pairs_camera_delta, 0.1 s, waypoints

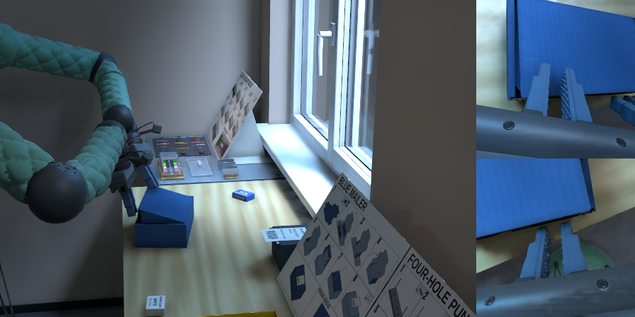R -283 139 1948, 24 94 26, -5 28 -96, 14. L -238 72 2058, 49 87 -6, -22 6 -97, 14. Base. Camera 798, 0 -95 -30

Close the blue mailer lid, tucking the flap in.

R: position x=-15 y=-14 z=-34 rotation rx=-5.8 ry=-7.4 rz=-6.6 | L: position x=-8 y=+19 z=+6 rotation rx=-0.1 ry=+0.1 rz=+0.1 grip=+1 | base forward=+0 left=+0 turn_left=+0.0
